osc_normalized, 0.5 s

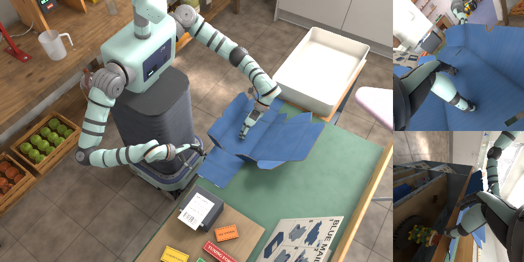R 469 -218 1, 75 9 -65, -3 99 10, 58, tips 13 4 104, 18 74 106, 3 75 105. L 566 22 14, -9 -3 -100, -2 100 -3, 81, tips 13 7 103, 17 -89 104, 3 -90 105. Base. Camera 927 -723 1175, -38 43 -82, 81 59 -6

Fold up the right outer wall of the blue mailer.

[0.190, 0.015, 0.037, 0.106, -0.090, -0.016, -0.43, 0.000, 0.000, 0.000, 0.000, 0.000, 0.000, 0.000, 0.000, 0.000, 0.000, 0.000, 0.000, 0.000, 0.000, 0.000, -0.98, 0.007, 0.001, 0.002, 0.000, 0.000, 0.000, 0.000, 0.000, 0.000, 0.000, 0.000, 0.000]
